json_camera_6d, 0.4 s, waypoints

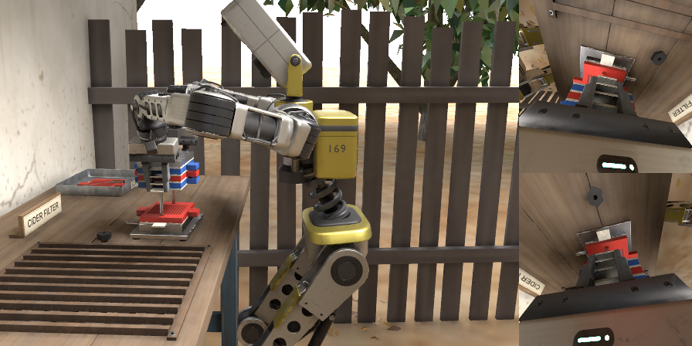R -232 -6 1555, -3 100 0, 99 3 -10, 31. L -251 32 1375, 2 91 41, -100 -3 10, 31. Base. Camera 461, 0 -98 -21
{"right": {"position": [-0.232, -0.006, 1.555], "rotation": [0.100, 0.001, 0.995, 0.995, 0.025, -0.100], "gripper": 0.031}, "left": {"position": [-0.251, 0.032, 1.375], "rotation": [-0.098, 0.406, -0.909, -0.995, -0.025, 0.096], "gripper": 0.031}, "base": [0.000, 0.000, 0.000]}

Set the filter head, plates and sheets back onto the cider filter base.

{"right": {"position": [-0.232, 0.044, 1.566], "rotation": [0.113, -0.005, 0.994, 0.993, 0.026, -0.113], "gripper": 0.000}, "left": {"position": [-0.250, 0.081, 1.386], "rotation": [-0.102, 0.405, -0.909, -0.995, -0.023, 0.101], "gripper": 0.000}, "base": [0.000, 0.000, 0.000]}
